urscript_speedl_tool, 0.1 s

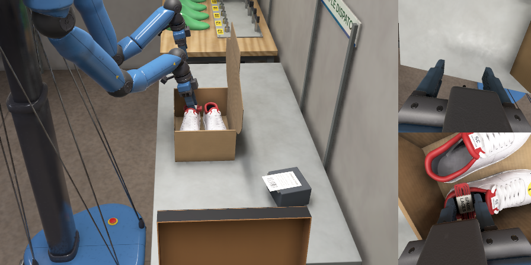R -20 1034 1622, 27 96 -3, -13 0 -99, 36. L -60 915 1877, 20 97 14, 6 13 -99, 72. Base. Camera 1137, 0 59 81, 100 -1 0

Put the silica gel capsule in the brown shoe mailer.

speedl(in_tool([0.040, 0.012, -0.156, 0.00, 0.00, 0.00]), a=5) # right
rq_move(159) # right
speedl(in_tool([0.000, 0.000, 0.000, 0.00, 0.00, 0.00]), a=5) # left
rq_move(61) # left
set_base([0.000, 0.000, 0.00])
